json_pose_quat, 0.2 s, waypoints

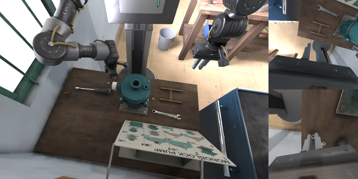R 308 -164 22, 1 0 -100, 98 20 1, 12. L 409 259 282, -1 0 -100, -11 -99 0, 19. Base. Camera 770 -37 758, -45 1 -89, -1 100 1
{"right": {"position": [0.308, -0.164, 0.022], "rotation": [0.002, 0.631, 0.775, 0.002], "gripper": 0.012}, "left": {"position": [0.409, 0.259, 0.282], "rotation": [0.002, 0.999, -0.053, -0.003], "gripper": 0.019}, "base": [0.000, 0.000, 0.000]}

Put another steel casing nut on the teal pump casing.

{"right": {"position": [0.313, -0.153, 0.059], "rotation": [0.000, 0.623, 0.782, 0.000], "gripper": 0.000}, "left": {"position": [0.408, 0.259, 0.282]}}
